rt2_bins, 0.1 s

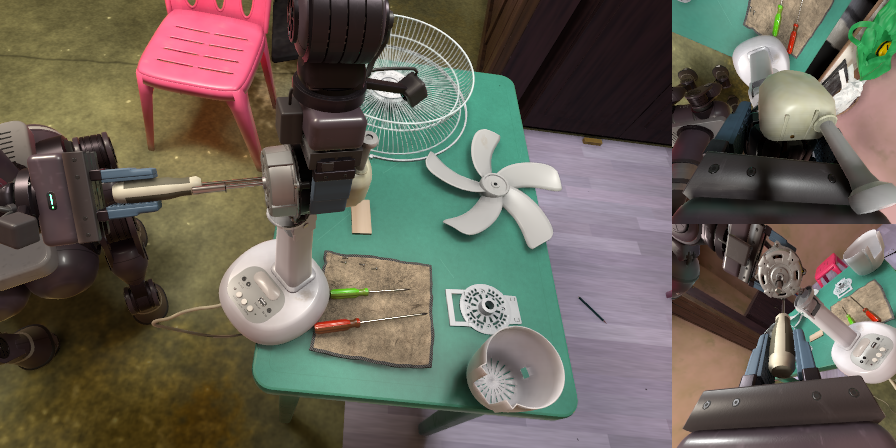R 458 336 1024, 21 98 -5, 75 -19 -64, 25. L 532 515 1053, 20 -12 -97, 96 -20 22, 74. Camera 788 368 1447, -42 30 -86, 43 90 10

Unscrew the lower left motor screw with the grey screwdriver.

0 128 128 128 130 136 128 255 128 128 128 128 128 128 79
